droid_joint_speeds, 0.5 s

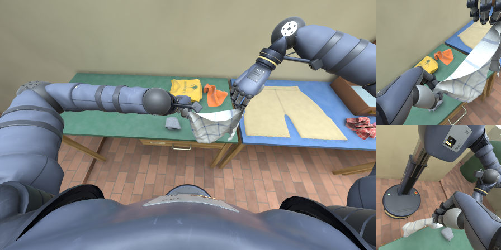R joints 95 50 -90 99 131 -90 -85, 427 -178 1176, 0 0 -100, -72 70 0, 0, tips 13 45 125, 22 52 126, 3 50 126, -12 47 122, -28 49 109. L joints 78 37 -89 131 42 -76 87, 434 20 1091, -2 -18 -98, -97 25 -2, 0, tips 15 -45 122, 21 -56 125, 4 -55 124, -13 -52 122, -28 -54 109. Torso joints 829. Base. Head 3 58. Camera 119 4 1526, 53 3 -85, 5 -100 0

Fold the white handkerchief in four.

[-0.12, 0.18, -0.01, 0.06, -0.09, -0.05, -0.22, 1.00, 0.000, 0.000, 0.000, 0.000, 0.000, 0.000, 0.000, 0.000, 0.000, 0.000, 0.000, 0.000, 0.000, 0.000, 0.000, 0.21, -0.13, 0.03, 0.00, 0.28, -0.08, -0.37, 1.00, 0.000, 0.000, 0.000, 0.000, 0.000, 0.000, 0.000, 0.000, 0.000, 0.000, 0.000, 0.000, 0.000, 0.000, 0.000, 0.000, 0.000, 0.000, 0.000, 0.00, 0.00]
